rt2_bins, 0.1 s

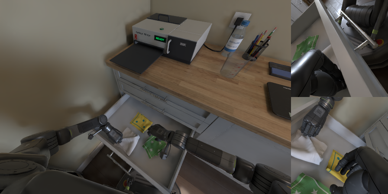R 353 44 623, 7 16 -98, 43 88 18, 29, tips 15 25 124, 21 69 125, 4 69 125, -13 69 122, -28 71 109. L 298 303 495, 0 0 -100, 35 94 0, 0, tips 13 -39 125, 22 -48 125, 4 -49 125, -13 -47 122, -27 -49 109. Base. Head 14 46. Camera 112 21 1323, 61 17 -78, 24 -97 -2

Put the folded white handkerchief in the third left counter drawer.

0 128 128 128 128 128 128 178 128 128 128 128 128 128 128 128 128 128 128 128 128 128 128 128 128 128 128 128 126 255 128 130 129 128 127 128 127 127 128 128 126 128 127 126 128 128 128 128 128 128
